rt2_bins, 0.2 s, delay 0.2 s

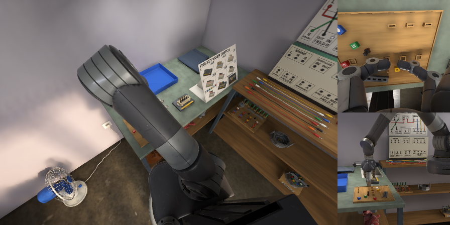R 549 101 65, 2 -8 -100, 26 -96 8, 13, tips 0 -19 158, 30 125 156, 0 17 160, -30 124 157. Camera 20 135 829, 54 -18 -82, -31 -95 0

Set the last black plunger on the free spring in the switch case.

0 125 145 122 128 128 138 233 128 128 128 128 128 128 128 128 128 128 128 128
